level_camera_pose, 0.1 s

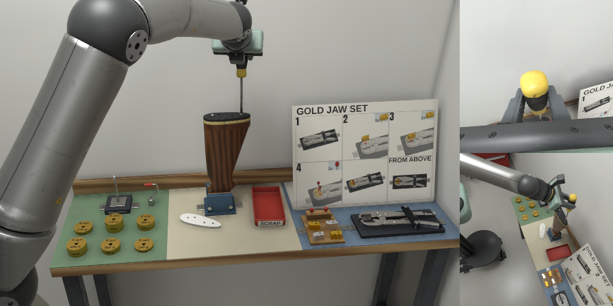R 24 363 1078, 10 57 82, 99 0 -12, 32. Camera 821, -1 51 86, 100 1 0
R506591520510557582599500488032

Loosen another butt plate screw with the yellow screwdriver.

R506592519510557582599500488000
